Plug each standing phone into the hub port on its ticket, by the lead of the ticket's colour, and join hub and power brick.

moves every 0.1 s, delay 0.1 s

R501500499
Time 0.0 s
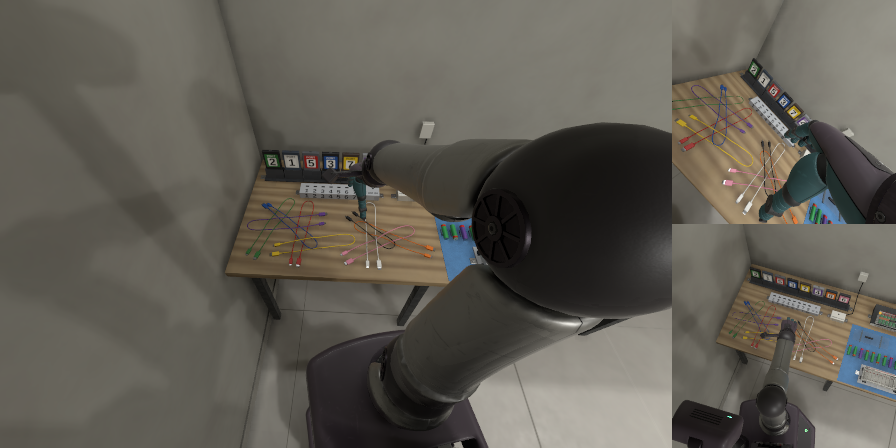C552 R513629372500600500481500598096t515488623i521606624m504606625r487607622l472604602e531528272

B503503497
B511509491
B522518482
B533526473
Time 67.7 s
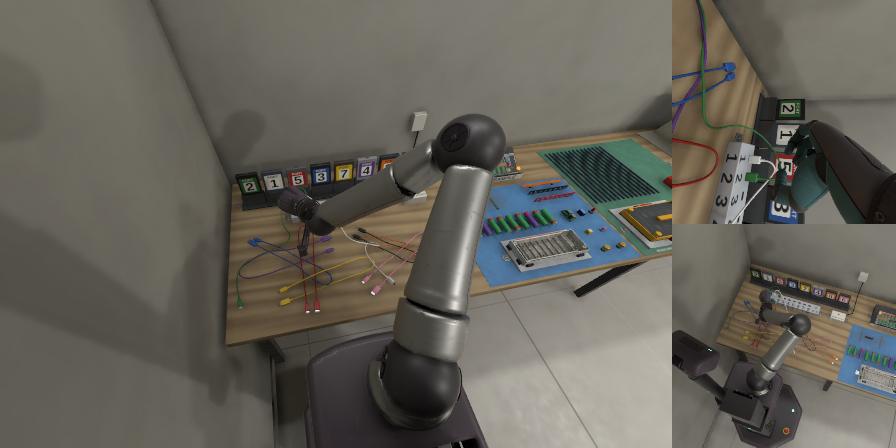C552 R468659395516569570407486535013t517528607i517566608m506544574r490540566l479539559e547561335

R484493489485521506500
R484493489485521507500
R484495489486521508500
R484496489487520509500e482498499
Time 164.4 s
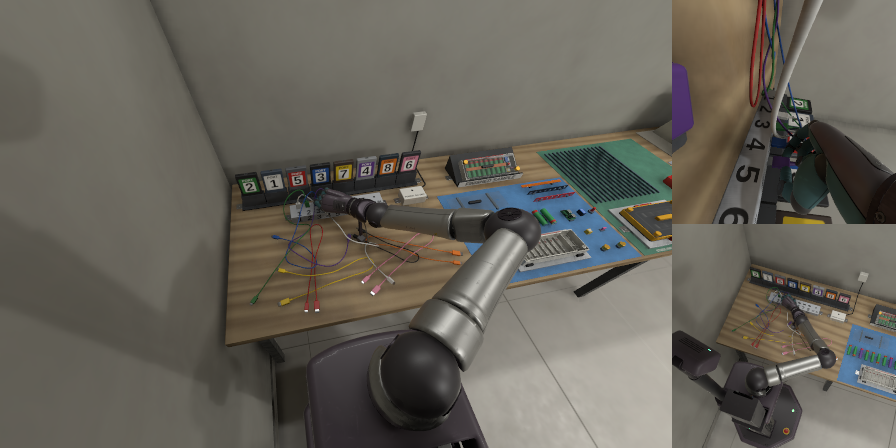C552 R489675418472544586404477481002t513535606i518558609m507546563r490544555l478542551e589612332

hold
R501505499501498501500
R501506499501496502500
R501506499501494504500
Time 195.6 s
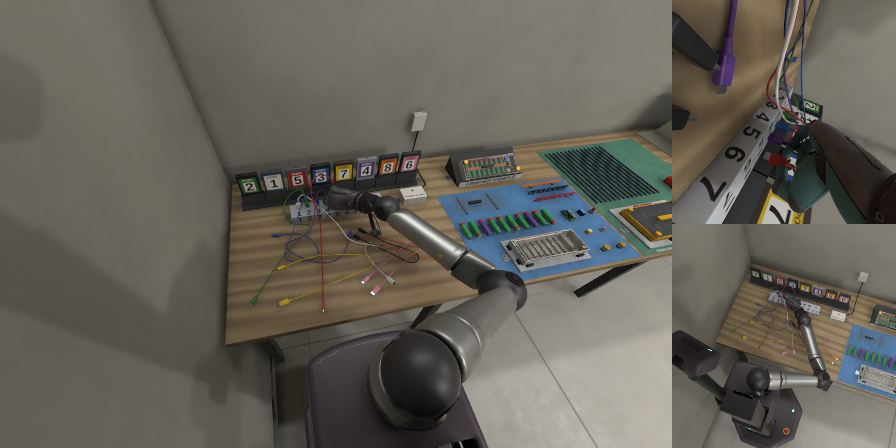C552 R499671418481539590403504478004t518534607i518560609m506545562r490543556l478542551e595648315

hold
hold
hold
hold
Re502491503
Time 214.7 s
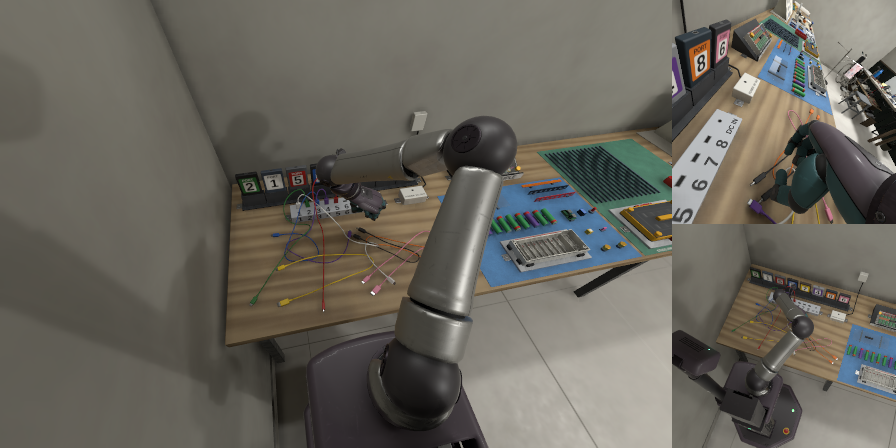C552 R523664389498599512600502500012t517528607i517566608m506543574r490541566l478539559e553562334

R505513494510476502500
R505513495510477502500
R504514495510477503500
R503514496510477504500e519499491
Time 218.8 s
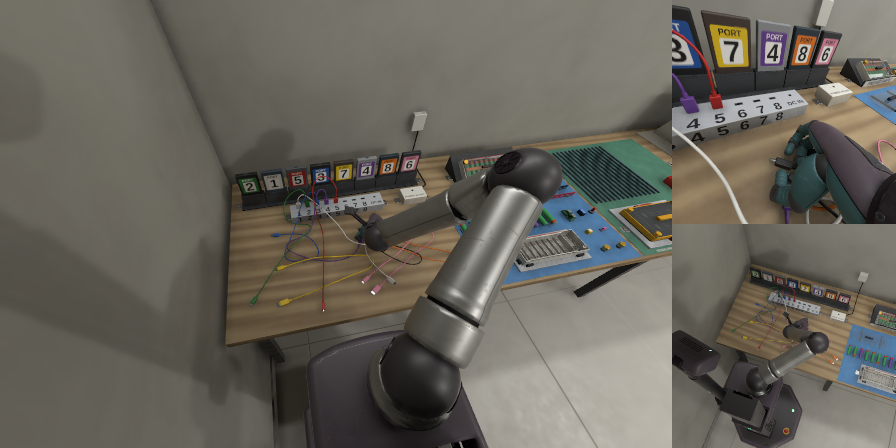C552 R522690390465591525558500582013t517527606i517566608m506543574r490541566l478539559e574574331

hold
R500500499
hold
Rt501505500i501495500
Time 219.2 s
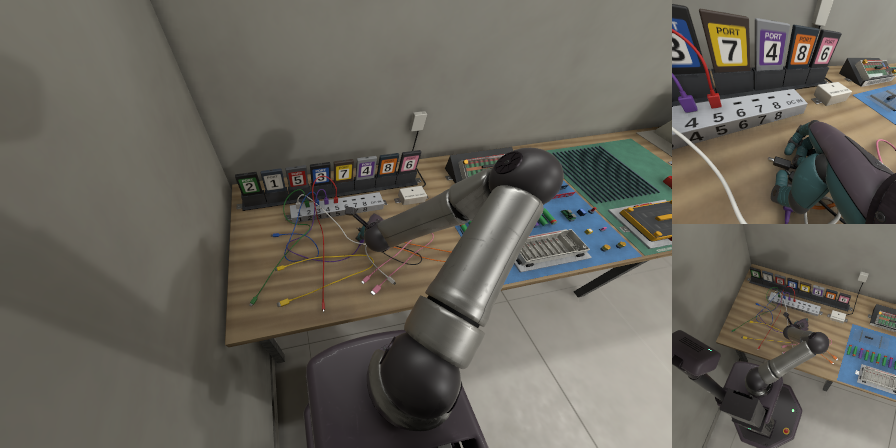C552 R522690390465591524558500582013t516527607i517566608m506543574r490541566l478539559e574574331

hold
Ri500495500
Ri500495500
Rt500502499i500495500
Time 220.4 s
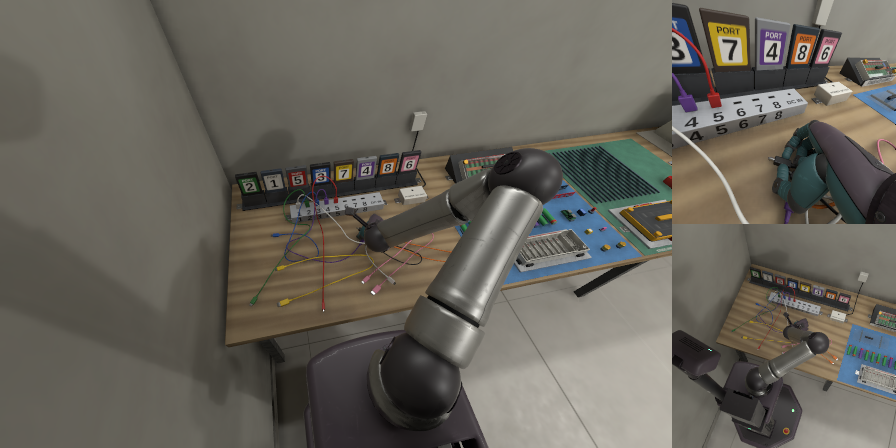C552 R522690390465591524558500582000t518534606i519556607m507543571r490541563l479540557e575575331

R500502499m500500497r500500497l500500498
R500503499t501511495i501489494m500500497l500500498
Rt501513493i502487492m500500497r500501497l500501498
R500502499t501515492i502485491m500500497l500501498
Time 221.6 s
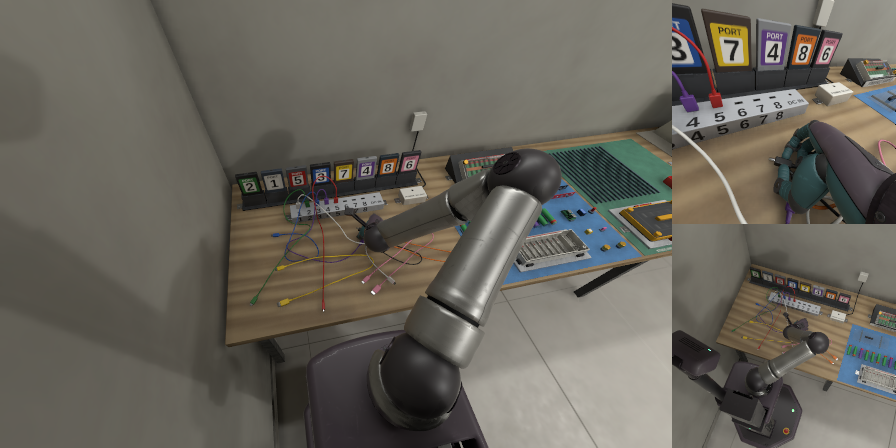C552 R522690390465590525557500582001t517535606i519556608m507545563r490543556l478542551e575575332

R501489498500500501500
R501479498501498501500t503519488i504481485
R501464498502496503500t502515492i503484489m500500499r500501499l500500499
R501452499504494504500t502511494i503488492m500501498
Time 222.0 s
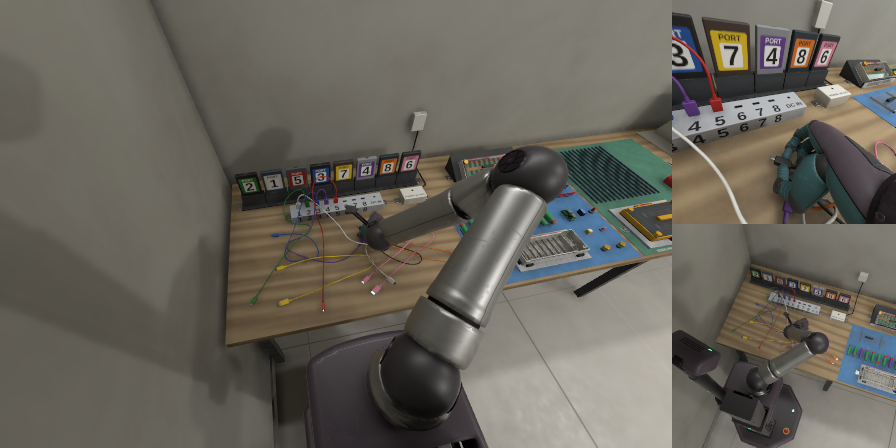C552 R522687390464590525557500582001t518535606i519556608m507545563r490543556l478542551e574572330

R501441499506491506500t502509496i502490493m500500499e511460455
R501433498508488508500e516461445
R502429498510485508500m500500501l501500501e519465439
R502427498511483507500t501510495i498489493m500500501e520471436
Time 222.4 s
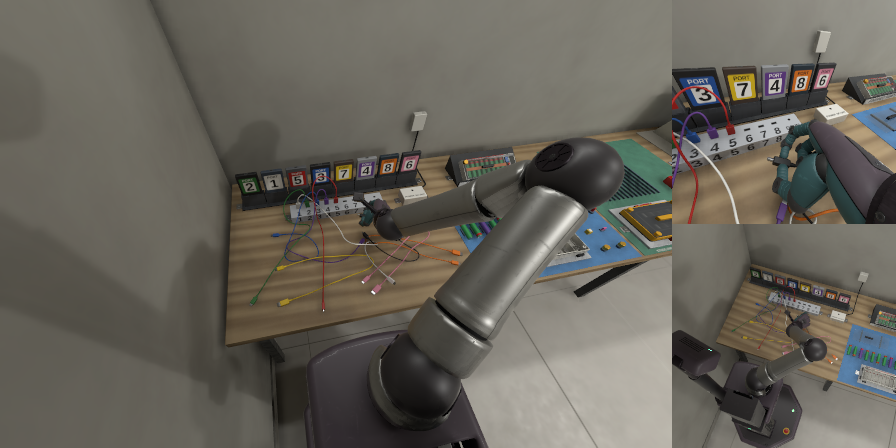C552 R522668390456586527549498587001t518535606i524556608m507545561r490543555l478542550e577560318

R502427498512482505500t502513493i498487491e522479436
R503427498513480504500t503515492i498485490
R504427498514479503500t503517490i501483488
R505428498514479502500t503520488i504482487
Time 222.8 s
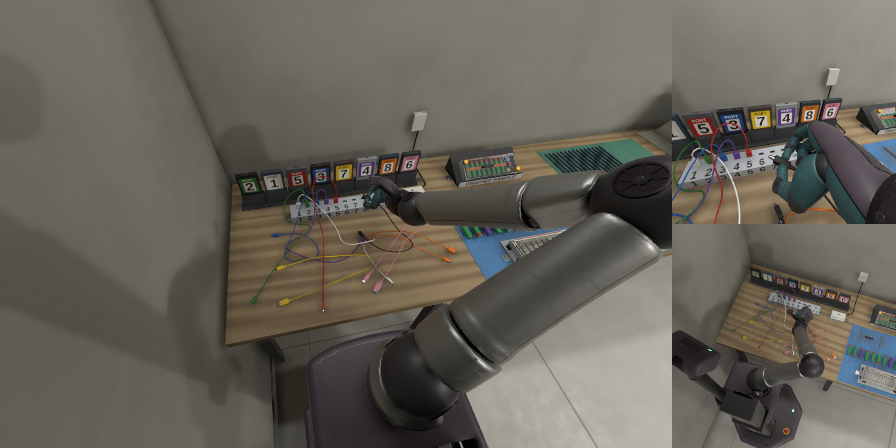C552 R522645390446580527531489594001t519534607i519556608m507545562r490543555l478542551e582552298

R506429498515479501500t502522486i505480485
R506430499515479500500
R507431499516479499500
R508432499516480498500
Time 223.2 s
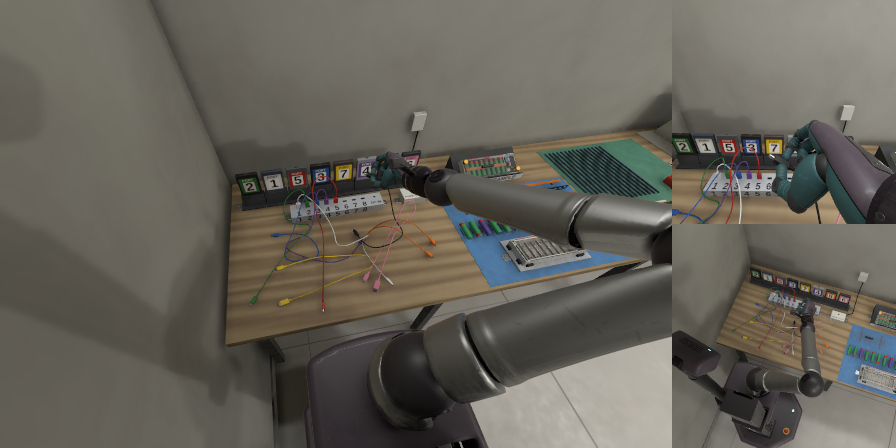C552 R523623390440575526509474596001t520534607i519556608m507545562r490543555l478542551e591554282

R509432498516480498500
R509432498516480499500
R510431499516479499500
R510430499516479500500
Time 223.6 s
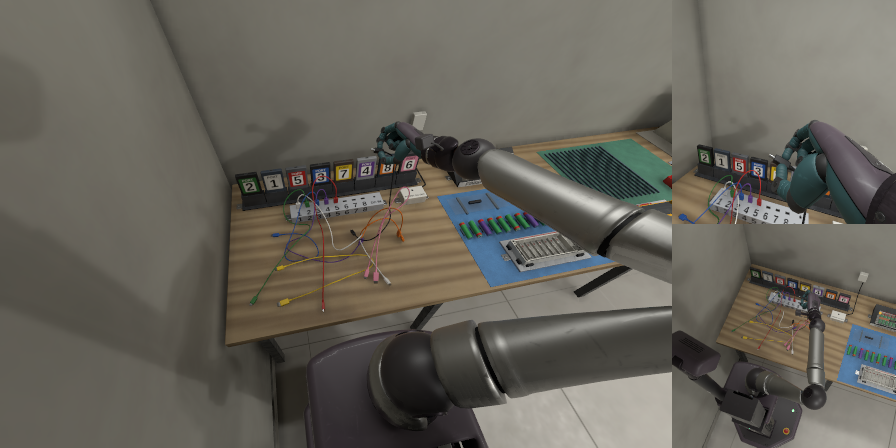C552 R526599390435572525485456589001t520534607i519556608m507545562r490543555l478542551e600564273

R511429499516480501500
R511429498516480502500
R512428498515481504500
R512428498514482505500
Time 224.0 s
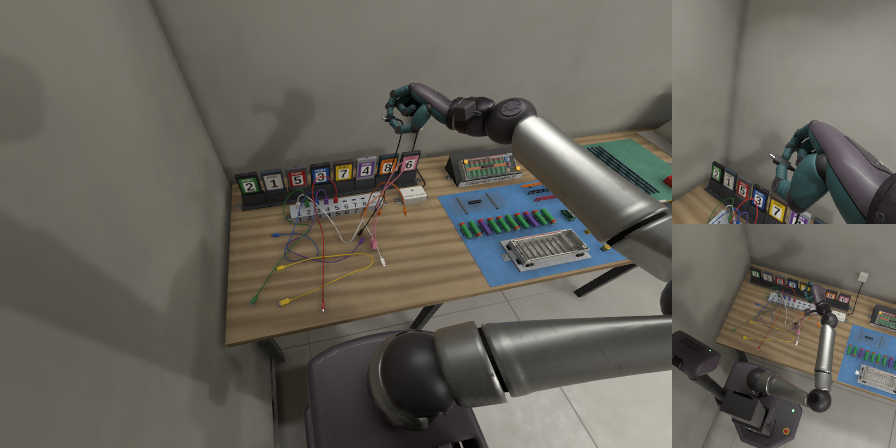C552 R529580389431568523470443577001t520534607i519556608m507545562r490543555l478542551e604571275

R513428498513484507500
R513429498512485509500
R512434498511488510500
R510442498509490510500
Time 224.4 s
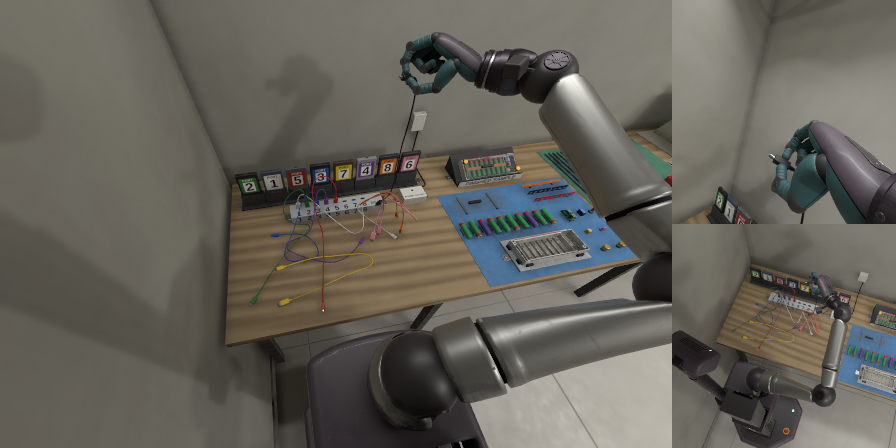C552 R533555389421559519462430560001t520534607i519556608m507545562r490543555l478542551e605577285

R507454498506493508500
R505467498504495506500
R503480498502497504500t501522486i505480484
hold
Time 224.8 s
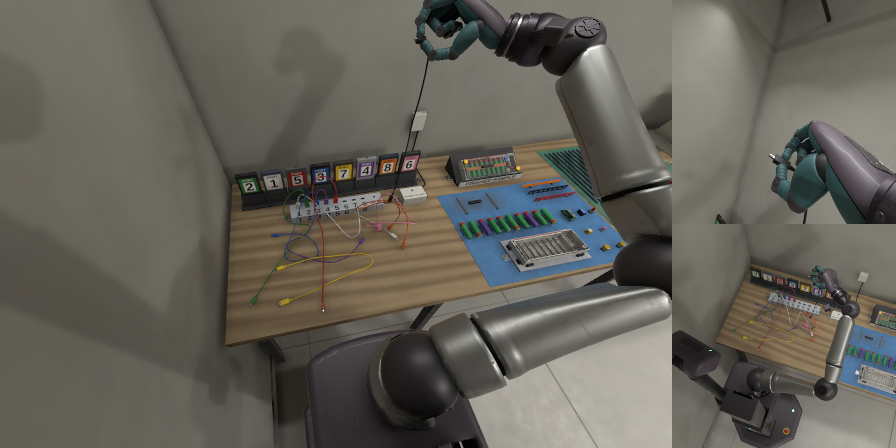C552 R535543389416552517463424554001t520534607i519556608m507545562r490543555l478542551e605578290

hold
hold
hold
hold
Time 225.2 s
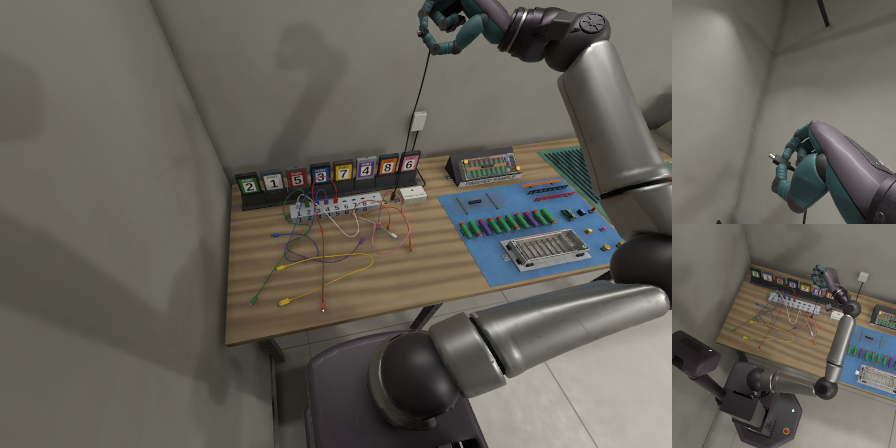C552 R535541388415551516464423553001t520534607i519556608m507545562r490543555l478542551e604578291

hold
R498500498
hold
hold
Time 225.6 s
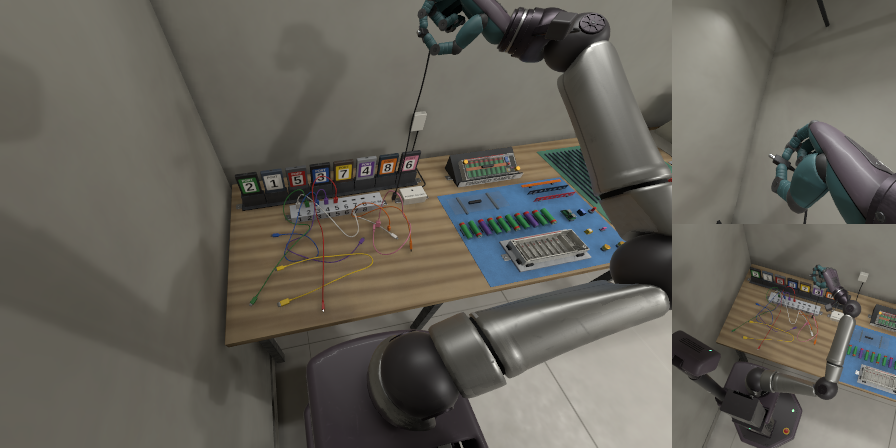C552 R535541388415551516464423553001t520534607i519556608m507545562r490543555l478542551e604578291

Rt500521486
hold
hold
hold
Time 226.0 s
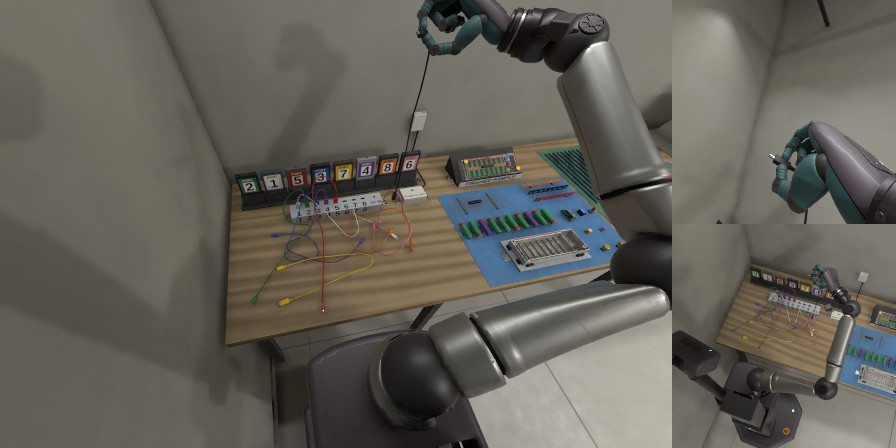C552 R535541388415551516464423553001t519534607i519556608m507545562r490543555l478542551e604578291

hold
hold
hold
hold
hold
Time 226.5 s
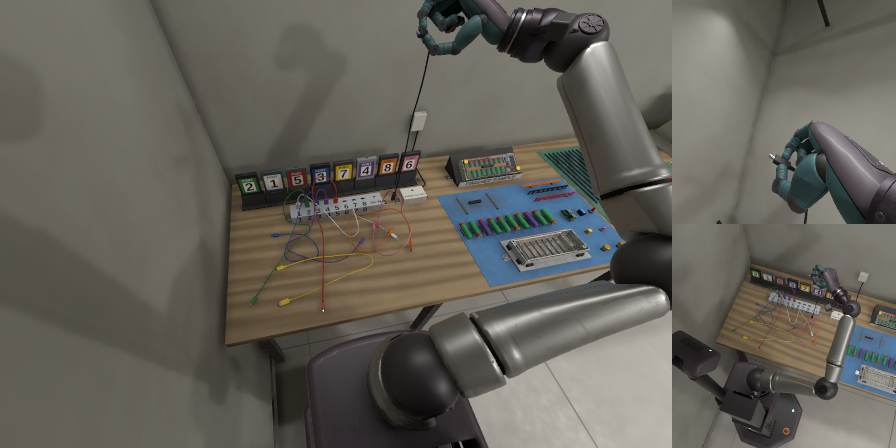C552 R535542388415551516464423553001t519534607i519556608m507545562r490543555l478542551e604578291

R504500496501499498500
R510502494502499497500
R522504490503498494500
R533507487504497491500
R544512485505496487500t500520487i505481485
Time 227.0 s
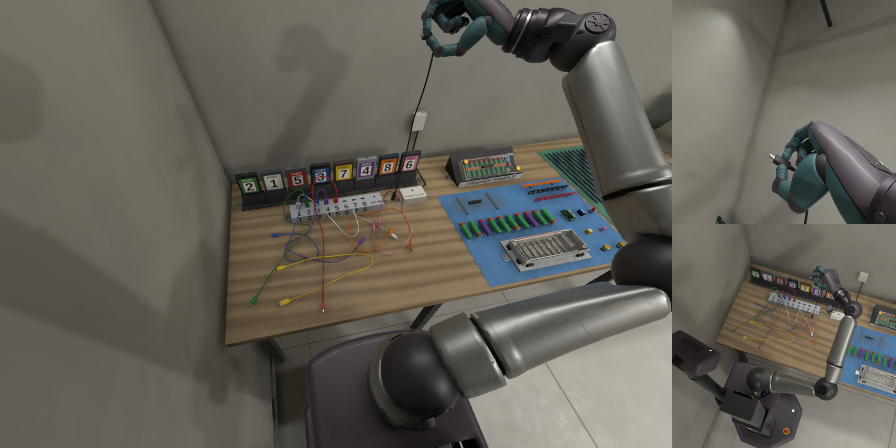C552 R538542387417553516461424552001t519534607i519556608m507545562r490543555l478542551e605578290

R551519486507495484500t499516490i504484488
R555527491508495482500t499518488i504482486
R554533498509494481500t500520487i504480485
R549540506510494480500t501521486i505480484
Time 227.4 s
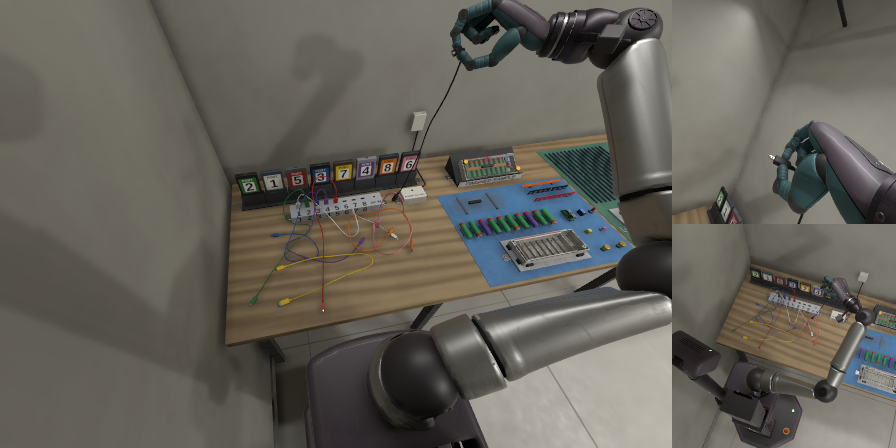C552 R553548383425564517448427545001t518534607i519556608m507545562r490543555l478542551e606579288

R543546512511494480500
R536552516512494480500
R530556517513494480500
R523560517514494481500
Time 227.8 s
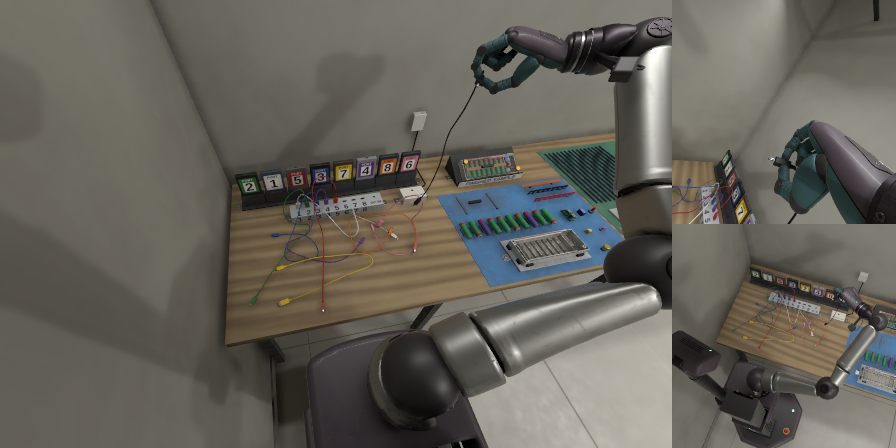C552 R568562386439576520431436534001t516535606i519556608m507545562r490543555l478542551e605581293

R516563516515494481500
R510566515516494482500t503519488i504481485
R505567513517495482500t503516491i504483488e510525495
R502568513518495483500t503518489i504482486e511528493
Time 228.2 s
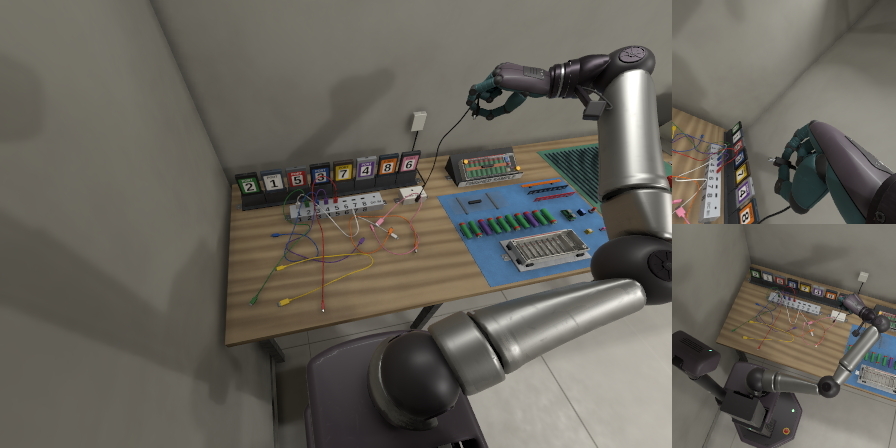C552 R575582392453583529417447520001t516535606i519556608m507545562r490543555l478542551e606587296

R499567513518495483500t502516491i503484488e511531492
R496567514519495484500t503518489i504482486
R494566515520495485500t503517490
R493565517520495486500t503518489
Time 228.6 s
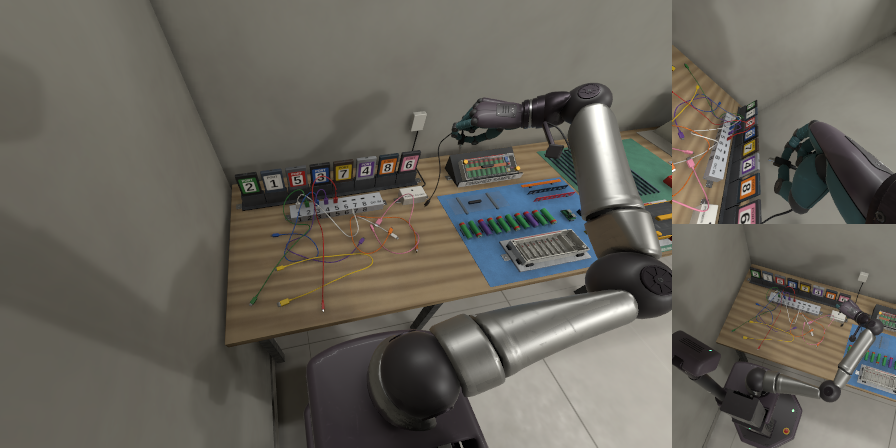C552 R576606398468584545407462504001t516535606i519556608m507545562r490543555l478542551e611599293

R492563520521495486500t503520487i504480484
R492562523521495487500t503519488i504481485
R492561525522495488500t503517490i504482487e502542505
R492560527522495489500t503518489i504482486e499545506
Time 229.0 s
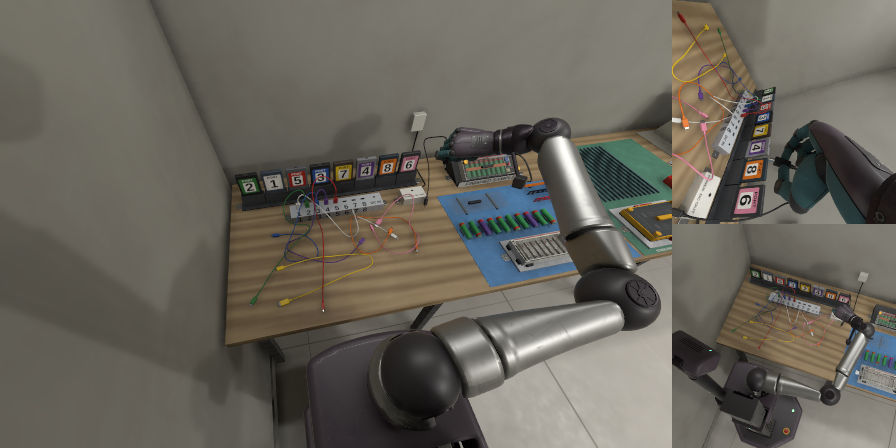C552 R575626406477576561403477492001t516535606i519556608m507545562r490543555l478542551e612610293

R492559528522495489500t503517490e496549509
R492558530523495490500t503515491i504484488e493549512
R492557532523495491500t502511494i503487491e489551515
R493557532522495492500i503488491
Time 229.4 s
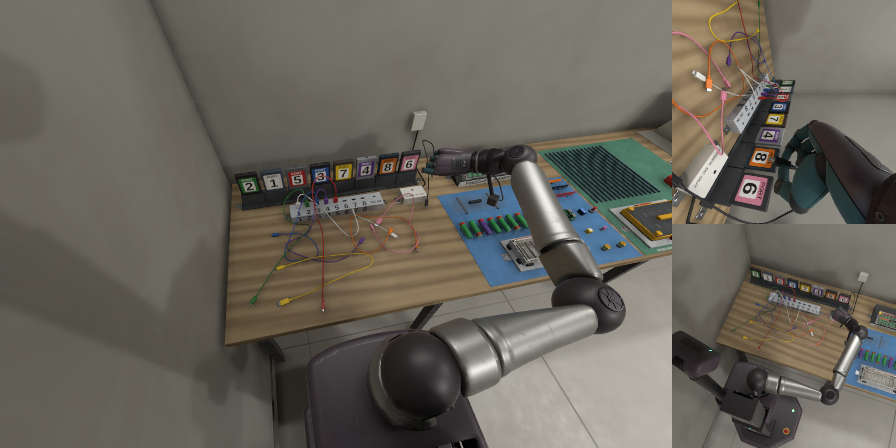C552 R573641414481564575402490484001t516534606i519556608m507545562r490543555l478542551e611621296

R493555532521495493500t501509495i502489492
R492551530518496494500t502510495
R493546527514497496500t501509496i500490493
R494537522510498497500i495492494
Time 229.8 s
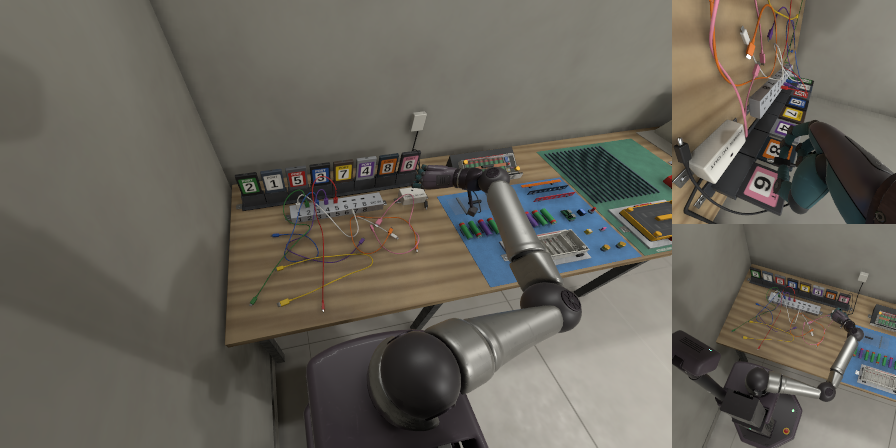C552 R571659425481547586403502478001t516534606i525554607m507545562r490543555l478542551e606636301

R495529518t502510495
R496520512t503509495
R497514508
hold
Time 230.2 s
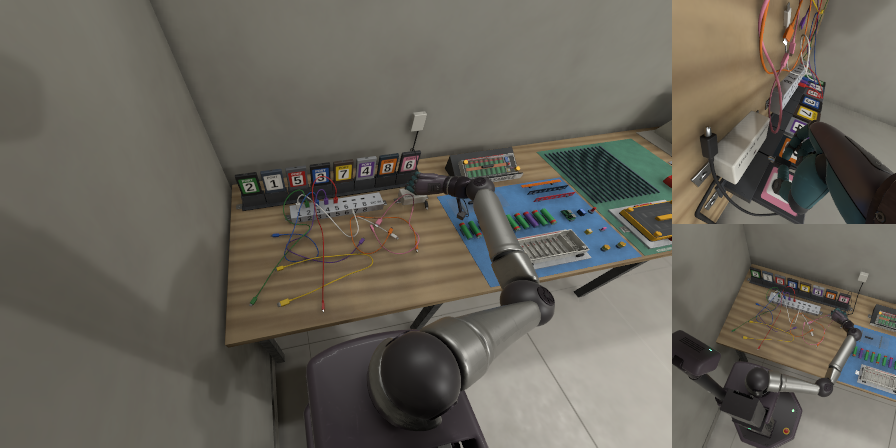C552 R570670432481540590403506476002t518534607i519556608m507545562r490543555l478542551e601644306

hold
hold
hold
hold
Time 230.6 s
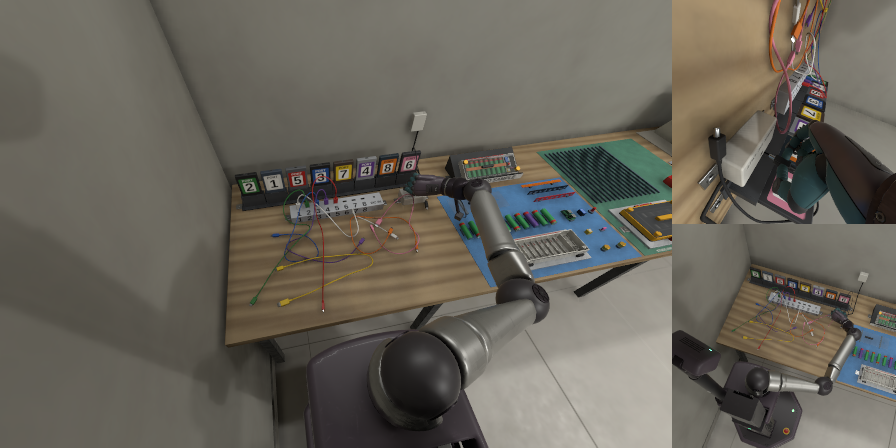C552 R570672433481540590403506476002t518534606i519556607m507545562r490543555l478542551e601644307

hold
R500498500
hold
hold
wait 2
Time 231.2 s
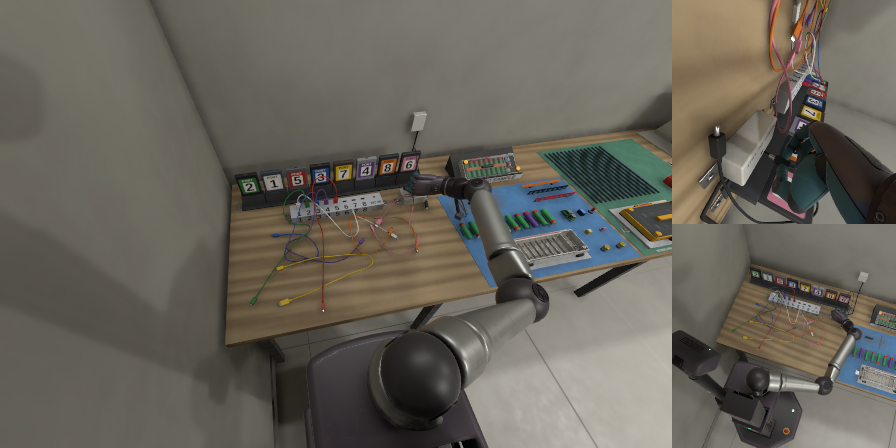C552 R570671433481540590403506476002t519534606i519556607m507545562r490543555l478542551e601644307

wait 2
R500501498500500503500
R501504498499501506500
R502507498499501506500
R502507498499501505500
R501506498
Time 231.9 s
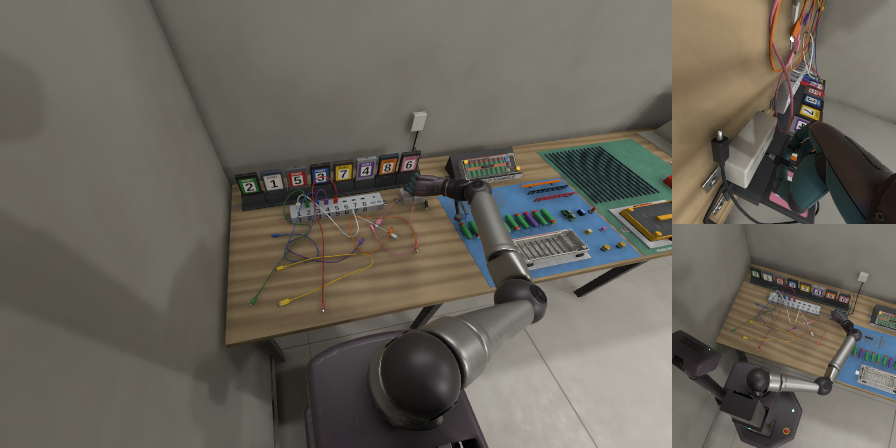C552 R570673433479539590403501477002t519534606i519556607m507545562r490543555l478542551e600646307

R500505498
hold
hold
R499500499
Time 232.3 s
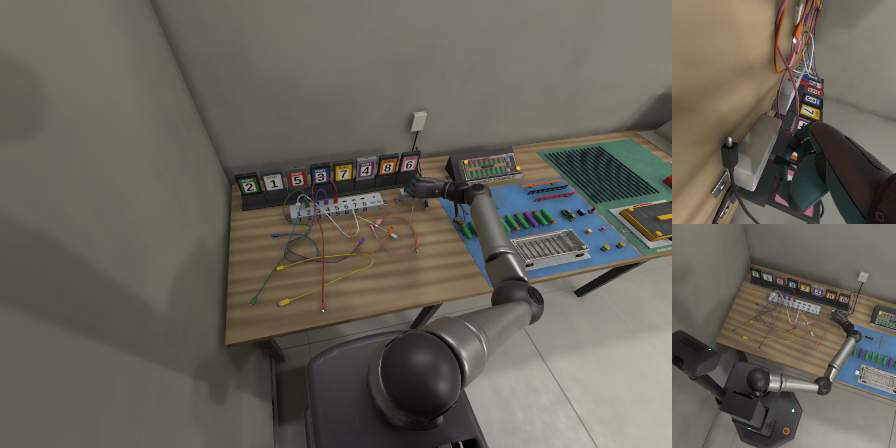C552 R570674433479539589403499477002t519534606i519556607m507545562r490543555l478542551e600647307

Rt499510495i502490494
hold
hold
hold
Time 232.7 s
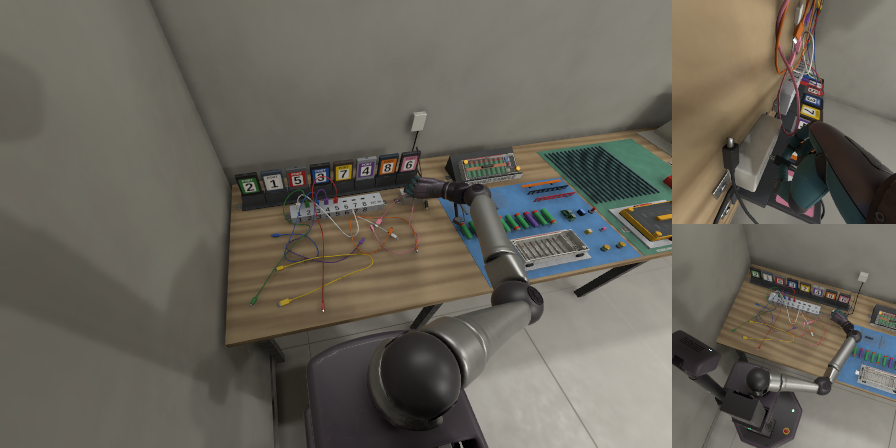C552 R570675433479539589403499477002t518534606i519556608m507545562r490543555l478542551e600647307

hold
hold
R500500499
hold
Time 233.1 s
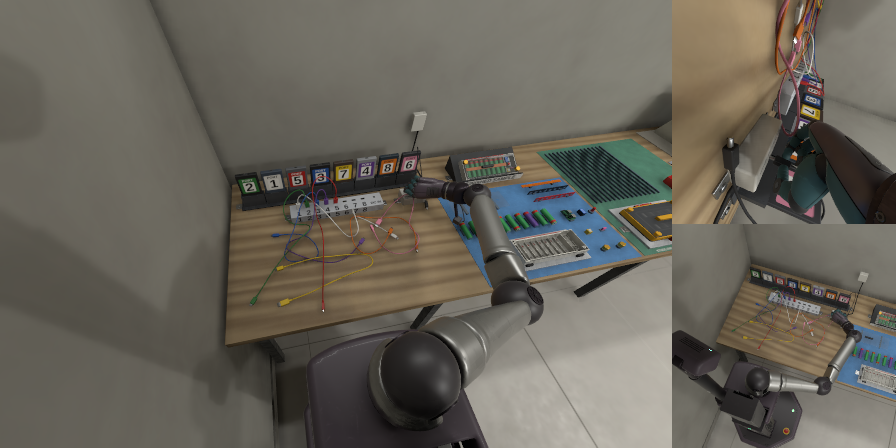C552 R570675433479539589403499477002t517534606i519556608m507545562r490543555l478542551e600647307

R500501499
Rt501511495i502489493
Rt502513493i503487491
Rt502515492i502485490
Rt503516491i501483488
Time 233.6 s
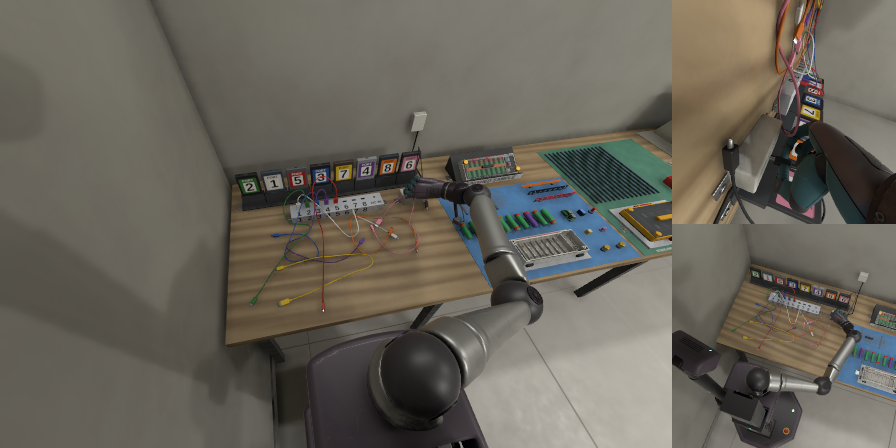C552 R570675433479539589403499477001t516535606i520556608m507545562r490543555l478542551e600647307

Rt504519488i504481486
Rt504521486i505479484
hold
R499500499
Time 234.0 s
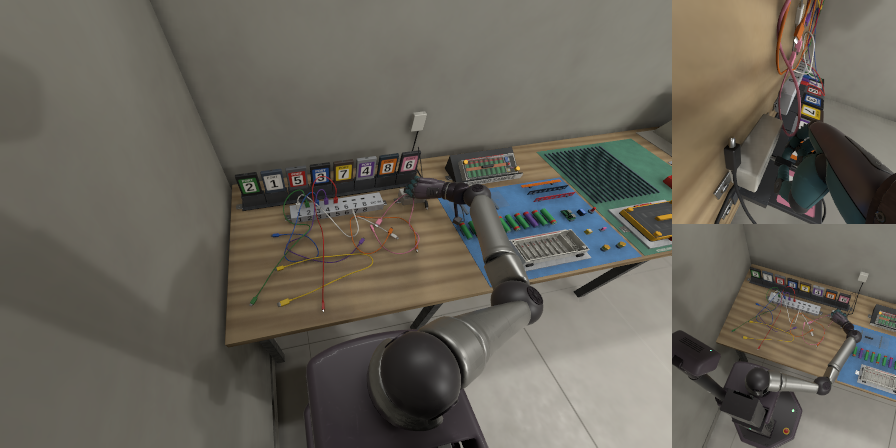C552 R570675433479539589403499477001t516535606i519556608m507545562r490543555l478542551e599647307

R498500498
R497500498
R496500499
R495500501
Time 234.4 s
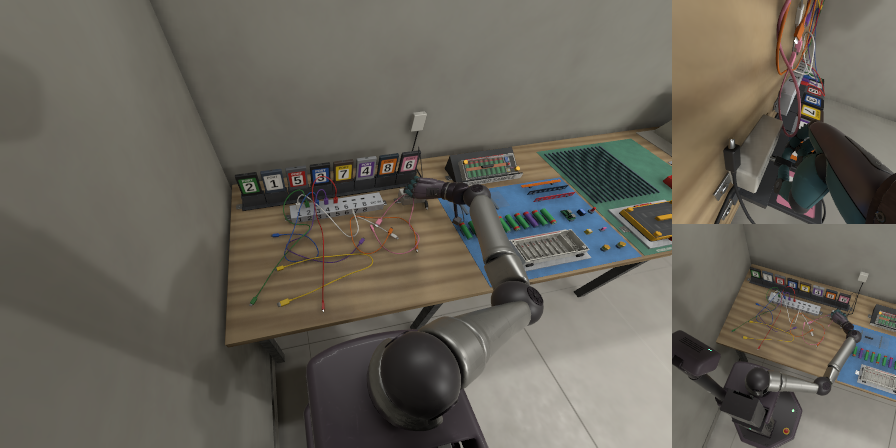C552 R570675433479539589403499477001t516535606i519556608m507545562r490543555l478542551e600647307

R495500503
R495500503
Rt505519488i504481486
R499499500t505521486i505480484
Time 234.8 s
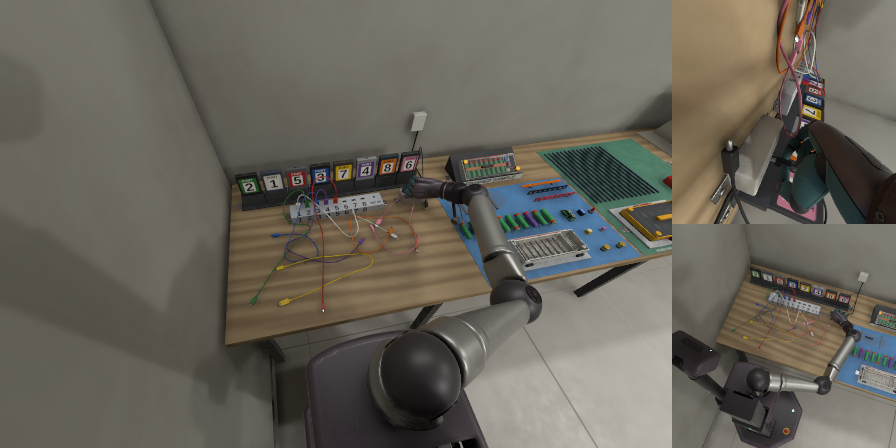C552 R569675434479540589403499477001t516535606i519556608m507545562r490543555l478542551e599647308

R500500498
R501500497
R501500497
hold
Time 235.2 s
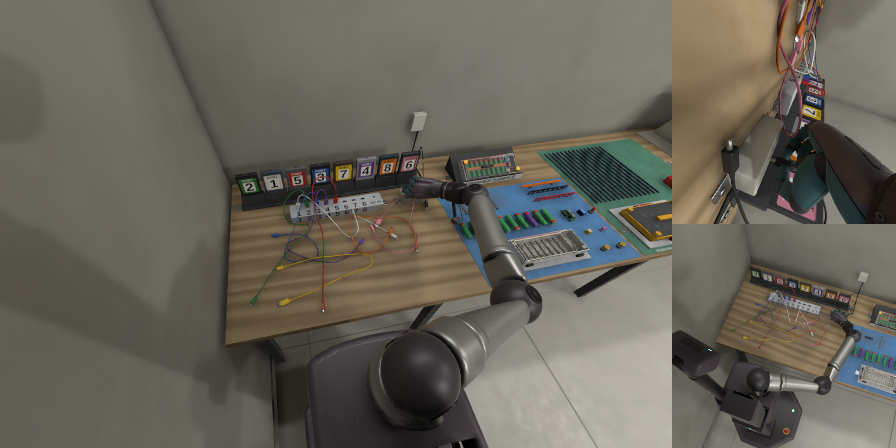C552 R569675433479539589403500477001t516535606i519556608m507545562r490543555l478542551e599647308

hold
R501501498499501503500e498506500
R501501498498501505500
R502502499497502508500
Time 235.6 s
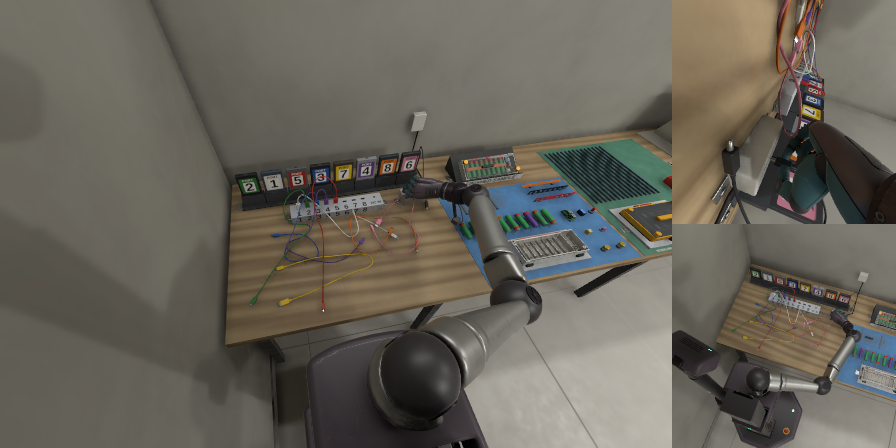C552 R570675433479540589403497478001t516535606i519556608m507545562r490543555l478542551e599648308

R502503499496502510500e497504502
R502504499497502510500
R502506499497501508500e499499502
R501508499498501505500e500499501
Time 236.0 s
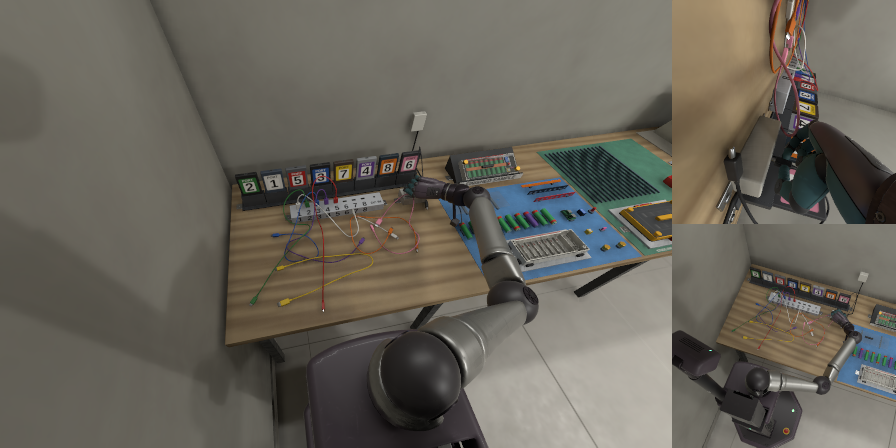C552 R570676433476540588403488480001t515535606i519556608m507545562r490543555l478542551e598649308

R501509499e501497501
R500509499
R500509499t507521487
hold
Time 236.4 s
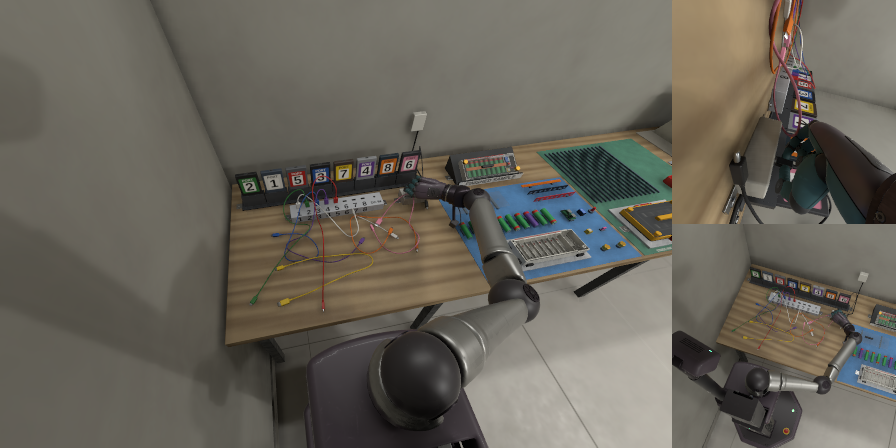C552 R570677433476541588403485480001t515535606i518556608m507545562r490543555l478542551e599648309

hold
hold
R499505499
hold
R499506499
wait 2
R499505499t503511495i502488493
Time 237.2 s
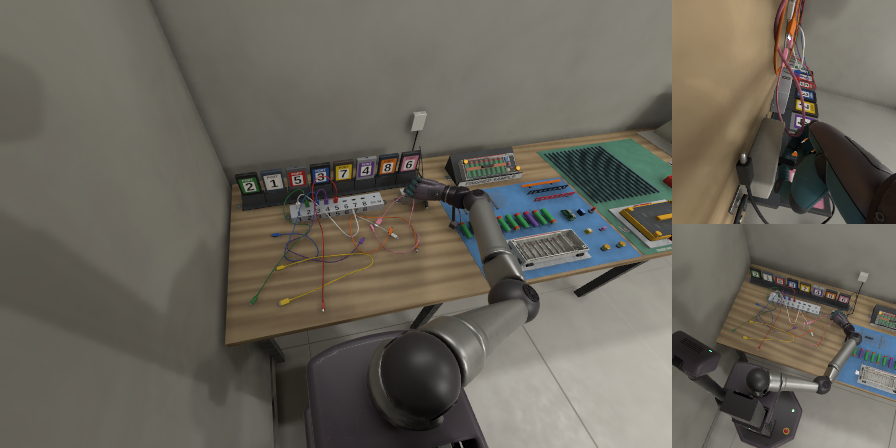C552 R571677433476541588403485480001t516535606i518556608m507545562r490543555l478542551e599648309

R499504499t501500500i500499500
R499501500t500497500i498502500
R500499499t500494502i496504500
R500497499t500491501i498510499m500499503r500499502l500499501
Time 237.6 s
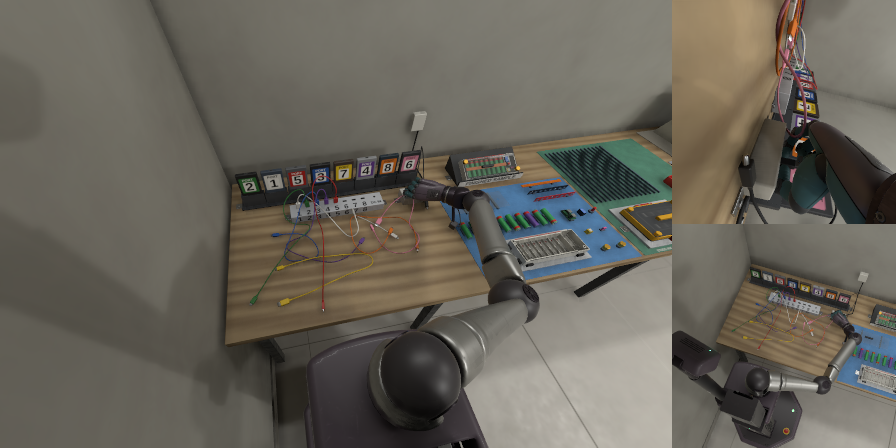C552 R570678433476541588403485480002t516534606i520557608m507545562r490543555l478542551e599648309

R501495496t501495500i498510499m500499506r501497504l501497503
R502493492i499506499r500499504l500499504
R503490487i500501500m500500506r500498504l500499503
R505483482m500500506r500499506l501499505
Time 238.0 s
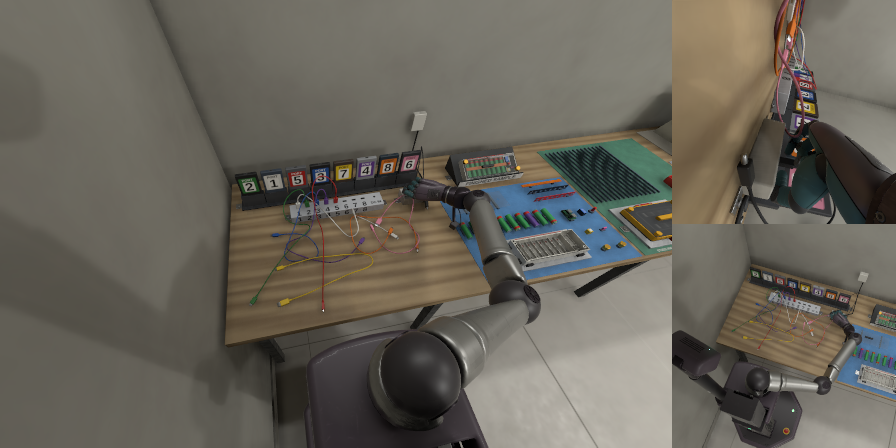C552 R571677432476541588403484481014t517527606i517567607m507544568r490541559l478540554e600648306

R505477477m500499505
R505472475498502500500r500501503l501500504
R503469475495503499500r500500502
R500469478491506498500l500500501
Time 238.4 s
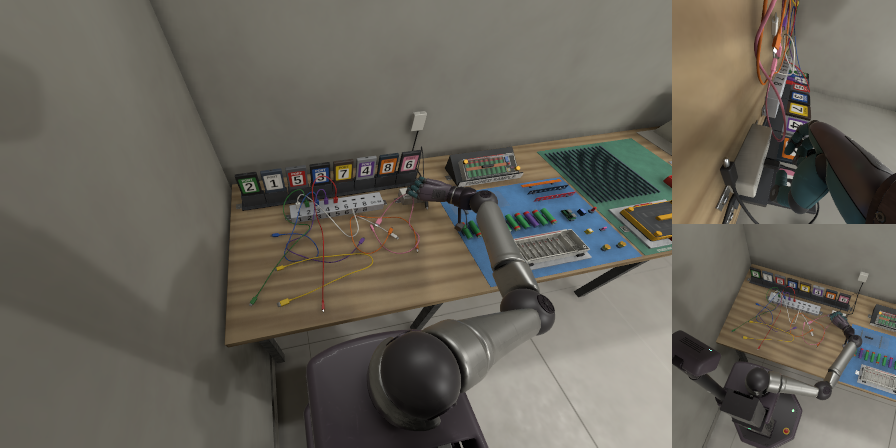C552 R572672426476541588403484481013t517527606i518567607m507543574r490540565l479539559e603646301

R495472482488508497500
R491477486484511497500
R487481489482512497500
R486483491480514498500
